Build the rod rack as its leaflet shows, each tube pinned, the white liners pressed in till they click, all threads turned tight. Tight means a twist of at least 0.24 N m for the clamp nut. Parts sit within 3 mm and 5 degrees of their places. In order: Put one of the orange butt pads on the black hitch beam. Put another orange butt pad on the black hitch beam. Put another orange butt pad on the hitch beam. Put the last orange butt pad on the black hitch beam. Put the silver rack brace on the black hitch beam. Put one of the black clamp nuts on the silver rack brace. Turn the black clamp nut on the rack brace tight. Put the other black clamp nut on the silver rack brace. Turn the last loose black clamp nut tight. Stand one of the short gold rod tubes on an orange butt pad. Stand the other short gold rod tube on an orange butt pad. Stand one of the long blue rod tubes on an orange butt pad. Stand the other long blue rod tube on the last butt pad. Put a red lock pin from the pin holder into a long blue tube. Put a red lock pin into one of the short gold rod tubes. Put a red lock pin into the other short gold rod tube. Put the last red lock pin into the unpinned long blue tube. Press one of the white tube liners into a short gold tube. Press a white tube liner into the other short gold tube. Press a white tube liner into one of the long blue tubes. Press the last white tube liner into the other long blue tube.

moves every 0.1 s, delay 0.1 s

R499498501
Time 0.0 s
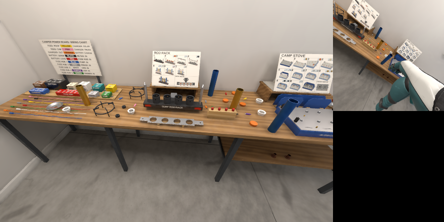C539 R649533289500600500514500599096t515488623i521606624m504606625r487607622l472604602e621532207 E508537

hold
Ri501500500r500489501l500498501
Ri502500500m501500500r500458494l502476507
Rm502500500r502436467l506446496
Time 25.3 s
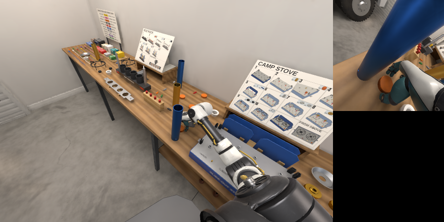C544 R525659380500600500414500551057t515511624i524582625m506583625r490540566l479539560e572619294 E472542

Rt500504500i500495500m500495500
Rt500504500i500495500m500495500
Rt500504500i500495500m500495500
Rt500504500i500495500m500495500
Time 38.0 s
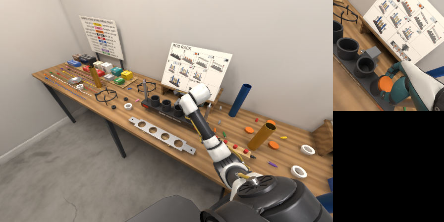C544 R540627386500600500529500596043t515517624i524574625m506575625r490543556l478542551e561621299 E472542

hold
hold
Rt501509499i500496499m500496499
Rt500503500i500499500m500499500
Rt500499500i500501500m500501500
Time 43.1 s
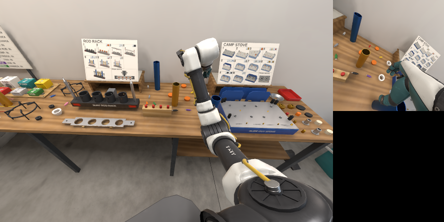C544 R542589398500600500528500596067t515506624i524587625m506588625r490540566l479539559e548600323 E472542

hold
hold
hold
hold
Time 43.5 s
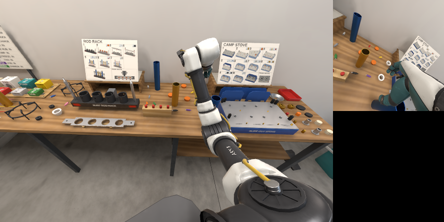C544 R542589398500600500529500596067t515506624i524587625m506588625r490540566l479539559e549600323 E472542

hold
hold
R500519498
R501541497
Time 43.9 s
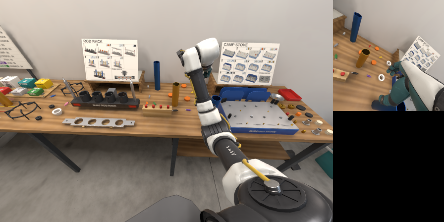C544 R542589398500600500529500596067t515506624i524587625m506588625r490540566l479539559e549600323 E472542

R501556497
R502556498
R501555498
R501555498
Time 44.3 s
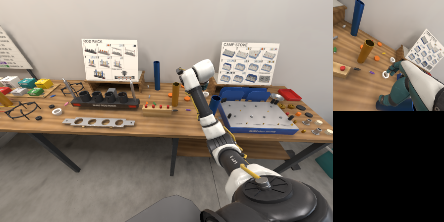C544 R543610398500600500528500596067t515506624i524587625m506588625r490540566l479539559e554609315 E472542

R500555497
R500556497
R501556498
R501552498
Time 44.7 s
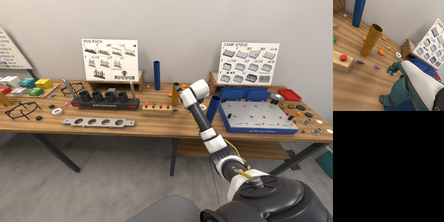C544 R543632397500600500528500596067t515506624i524587625m506588625r490540566l479539559e558617305 E472542

R501534498
hold
R500499499
hold
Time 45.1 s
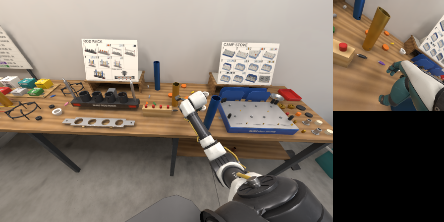C544 R543644397500600500529500596067t515506624i524587625m506588625r490540566l479539559e558621300 E472542

hold
R499474499500497500500
R499450499500494500500
R500432500501489500500
R500435498500486500500
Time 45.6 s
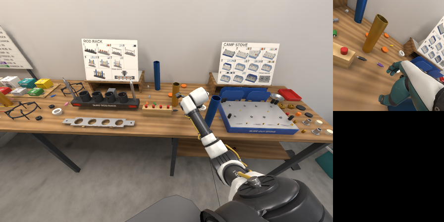C544 R543636397500600500525500597067t515506624i524587625m506588625r490540566l479539559e559619302 E472542

R500438498500482500500
R499442498499480500500
R499447498500478500500
R499453497500478501500
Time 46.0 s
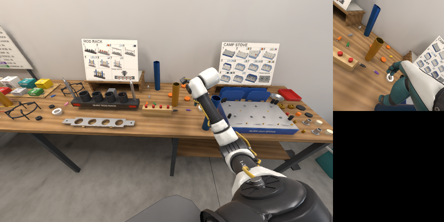C544 R543613397500600500503500600067t515506624i524587625m506588625r490540566l479539559e567609310 E472542

R499463496500478501500
R498474494500479501500
R497488492500478500500
R496499491500478500500
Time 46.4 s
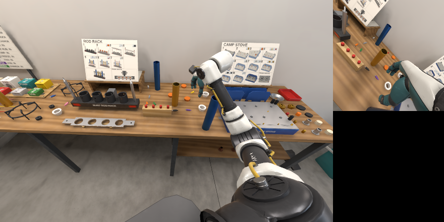C544 R543599396500600500477500597067t515506624i524587625m506588625r490540566l479539559e576598314 E472542

R496508490500478500500
R496512490500479501500
R497518491500479501500
R497520492500480501500
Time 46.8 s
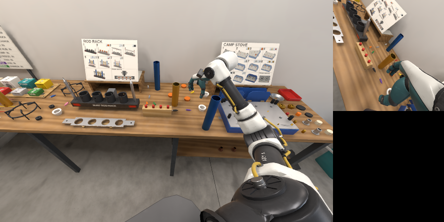C544 R542601393500600500447500585067t515506624i524587625m506588625r490540566l479539559e585593311 E472542

R498515495500486500500
hold
hold
hold
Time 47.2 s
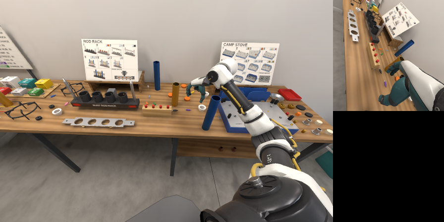C544 R541607391500600500432500573067t515506624i524587625m506588625r490540566l479539559e589592308 E472542

hold
hold
hold
R500498499
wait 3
B501498501
B502491504
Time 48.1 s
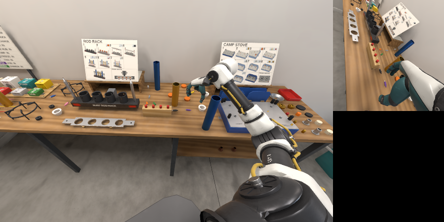C544 R541607391500600500432500573067t515506624i524587625m506588625r490540566l479539559e589591308 E472542

B505482509
B509472515
B512463520
B514455523
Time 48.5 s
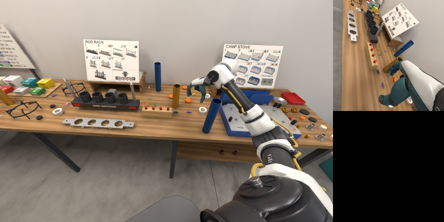C544 R542606392500600500432500573067t515506624i524587625m506588625r490540566l479539559e590591308 E472542

B516449526
B518444529
B519441531
B520439532
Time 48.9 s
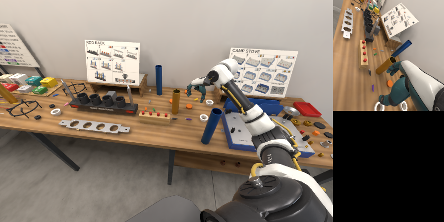C544 R541607391500600500432500573067t515506624i524587625m506588625r490540566l479539559e588591305 E472542

B520439532
B520441531
B518444530
B516450527
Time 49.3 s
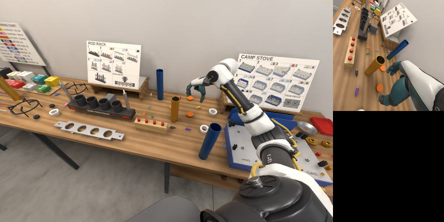C544 R541607391500600500432500573067t515506624i524587625m506588625r490540566l479539559e588591305 E472542

B514457523
B512464519
B509472514
B505482509
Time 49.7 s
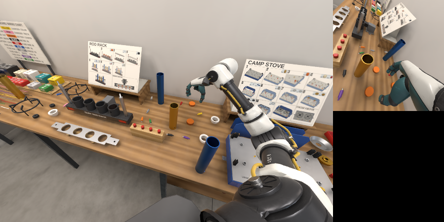C544 R540607390500600500432500573067t515506624i524587625m506588625r490540566l479539559e588592306 E472542

B502492504
hold
hold
hold
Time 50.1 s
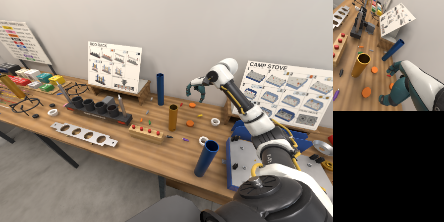C544 R540606390500600500432500573067t515506624i524587625m506588625r490540566l479539559e589591308 E472542

hold
hold
hold
hold
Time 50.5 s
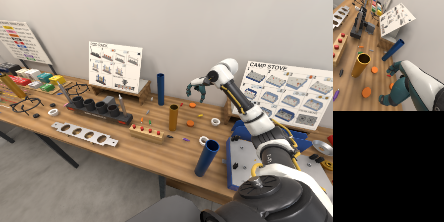C544 R541607391500600500432500573067t515506624i524587625m506588625r490540566l479539559e589591308 E472542

hold
R499516498
R500535499
R501548499
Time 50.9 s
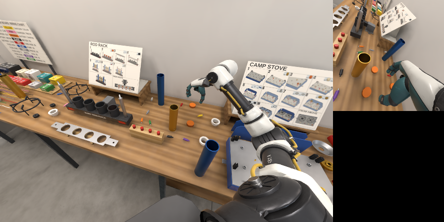C544 R541610391500600500432500573067t515506624i524587625m506588625r490540566l479539559e590592308 E472542

R501547499
R500546498
R500547498
R500547498
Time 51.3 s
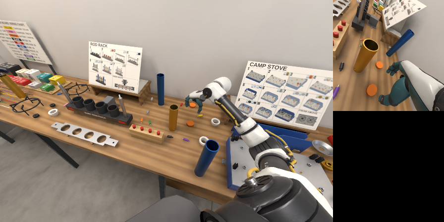C544 R542629391500600500432500573067t515506624i524587625m506588625r490540566l479539559e589599303 E472542

R500544498
R500528498
hold
hold
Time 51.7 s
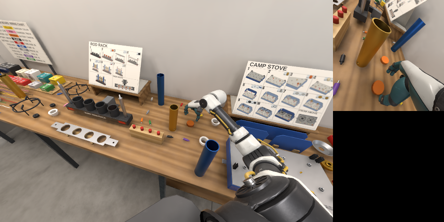C544 R542644390500600500432500573067t515506624i524587625m506588625r490540566l479539559e585607299 E472542

R499498499
hold
R499509500
R500527500500501500500
R500539499
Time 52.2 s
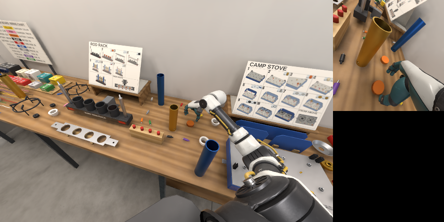C544 R542645391500600500432500573067t515506624i524587625m506588625r490540566l479539559e584608299 E472542

R500537499
R499523499
R499510499
hold
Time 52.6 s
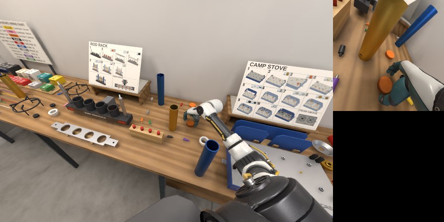C544 R542659391500600500432500574067t515506624i524587625m506588625r490540566l479539559e579613296 E472542

hold
Rt500506500i500495500m500495500
hold
Ri500495500m500495500
Rt500504500i500495500m500495500
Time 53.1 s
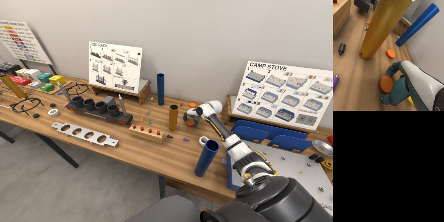C544 R542660391500600500433500574059t515510624i524584625m506584625r490540566l479539559e578614296 E472542

Rt500504500i500495500m500495500
Rt500504500i500495500m500495500
Rt500504500i500495500m500495500
Rt500504500i500495500m500495500
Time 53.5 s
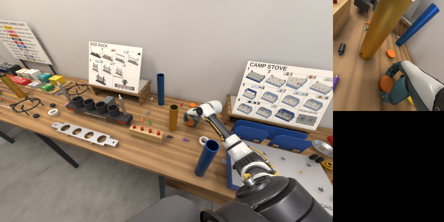C544 R542660391500600500433500574049t515514624i524578625m506578626r490540566l479539559e578614296 E472542

Rt500504500i500495500m500498500
R500499499t500499500i500495500m500500499
Rt500503500i500499500m500498499
Rt500508499i499498499m500495499r500500498l500500499
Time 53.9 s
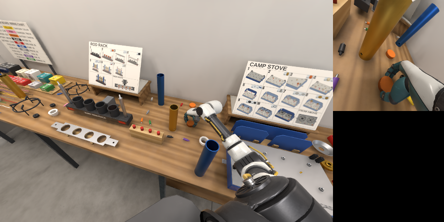C544 R542660391500600500433500574046t515514624i524574626m506576625r490540566l479539559e578614296 E472542

Rt501514498i499496499m500494499r500500497l501500497
hold
R499496499i500494499m500493498r500500497
R499483499r500500497l501500498
R499467500l500500498
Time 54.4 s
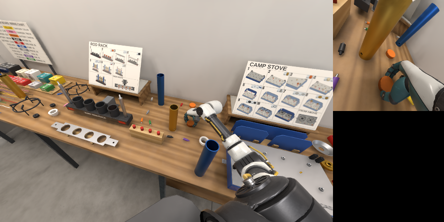C544 R542660391500600500433500574043t516517624i524574625m506575625r490540563l479539556e579614296 E472542

R500454499r500500497l500500498
R500449498500501500500m500493499r500500497l500500498
R500447497500503500500
R500445498500503500500r500501497l500501498
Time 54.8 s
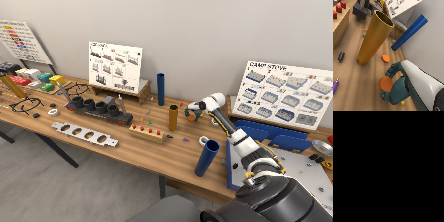C544 R542645390500600500433500574043t516516624i524574625m506575625r490540560l479539554e584608298 E472542

R500443498500503500500
R501442498500503500500
R500443497500504500500
R500443498500504500500m500493498r500501499l500501499
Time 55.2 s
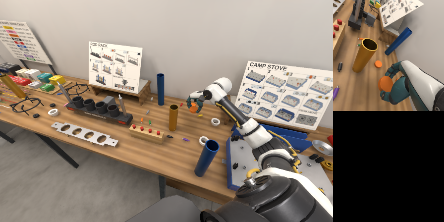C544 R542627390500600500436500577043t516516624i524574625m506575626r490541557l479540552e591597302 E472542

R500442498500503500500
R500442498499503500500
R500442497499503500500r499502499
R500447497500503500500
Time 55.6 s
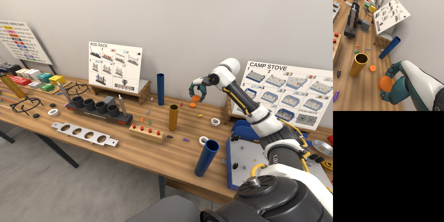C544 R543603390500600500440500580043t516516624i524574625m506575625r490541556l478541551e593587307 E472542

R500464498500502500500
hold
hold
hold
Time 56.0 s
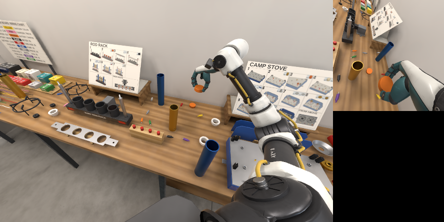C544 R543588389500600500442500582043t516516624i524574625m506575625r490543556l478541551e590585312 E472542

hold
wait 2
R498498499
hold
hold
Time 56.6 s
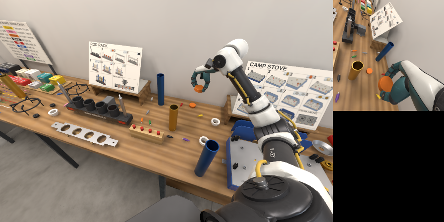C544 R543589389500600500442500582043t516516624i524574625m506575625r490543556l478541551e590585312 E472542

hold
hold
B504503504
B510507510
B517513517
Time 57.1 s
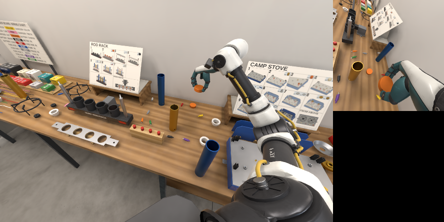C544 R543588389500600500442500582043t516516624i524574625m506575625r490543556l478541551e589585312 E472542

R495499501500500499500 B524518524
R495499502 B531524532
B536528538
B541533543
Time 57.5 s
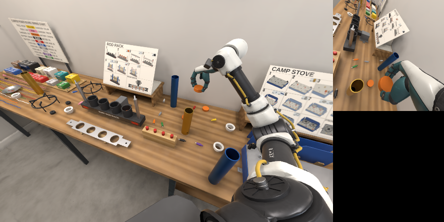C544 R542588389500600500442500582043t516516624i524574625m506575625r490543556l478541551e591586310 E472542

B544536546
B547538549
B549540552
B551541554
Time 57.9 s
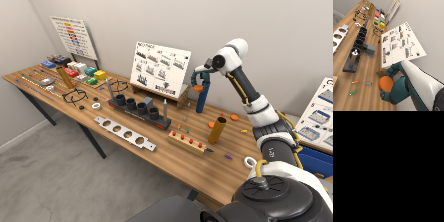C544 R543588389500600500442500582043t516516624i524574625m506575625r490543556l478541551e589585312 E472542

B551541553
B550540552
B547539550
B543535546
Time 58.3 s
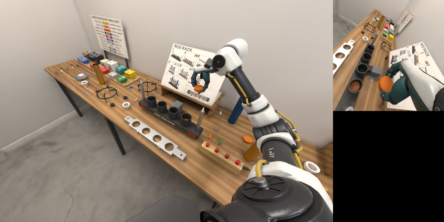C544 R543589389500600500442500582043t516516624i524574625m506575625r490543556l478541551e589585312 E472542

B540532542
B536528537
B530523531
B522517523
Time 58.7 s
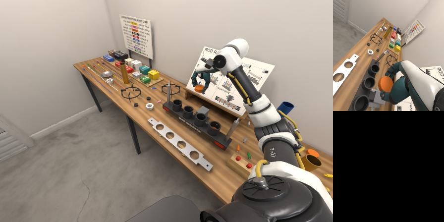C544 R544589389501600500442500582043t516516624i524574625m506575625r490543556l478541551e593585309 E472542

B516512517
B509507509
hold
hold
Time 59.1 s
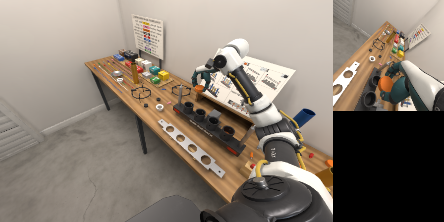C544 R544588389501600500442500582043t516516624i524574625m506575625r490543556l478541551e592584311 E472542

hold
hold
hold
R493517510500502500500
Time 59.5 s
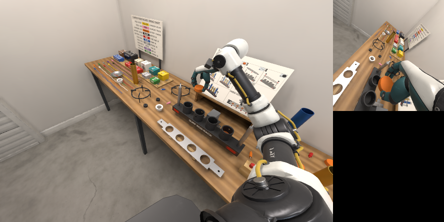C544 R543588389500600500442500582043t516516624i524574625m506575625r490543556l478541551e589585312 E472542

R489536521500505500500
R485551527500507500500
R485551527500507499500
R487552524500507499500
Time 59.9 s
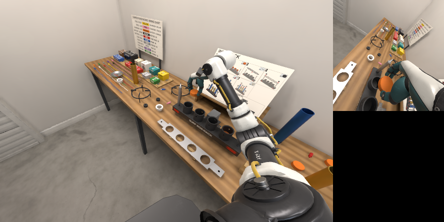C544 R539602397500600500448500585043t516516624i524574625m506575625r490543556l478541551e579595314 E472542

R490550520500506500500
R494534512501504500500
hold
hold
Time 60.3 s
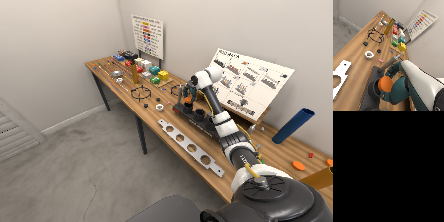C544 R536619404500600499453501588043t516516624i524574625m506575625r490543556l478541551e566605314 E472542

R500498498
hold
R500504499
R501515498
